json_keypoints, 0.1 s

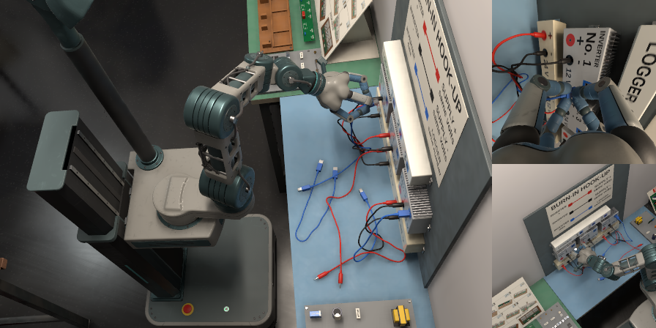R 598 216 239, 80 3 -60, 48 -62 61, 9, tips 0 -19 154, 9 0 149, 0 9 149, -19 0 154. Base. Camera 469 -579 1377, -15 48 -87, 99 3 -16
{"arm": {"points": [502.6, 212.6, 311.4, 591.5, 224.8, 230.4, 605.3, 207.0, 247.9], "thumb": [0.0, -19.0, 154.0], "index": [8.6, 0.0, 149.1], "middle": [0.0, 8.6, 149.1], "ring": [-18.8, 0.0, 154.1]}, "base": [0.0, 0.0, 0.000]}

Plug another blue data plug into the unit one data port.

{"arm": {"points": [511.0, 213.6, 306.2, 605.9, 222.6, 232.6, 614.2, 208.8, 244.4], "thumb": [0.0, 3.7, 140.1], "index": [-14.9, 0.0, 130.4], "middle": [0.0, -14.0, 131.3], "ring": [16.1, 0.0, 128.2]}}
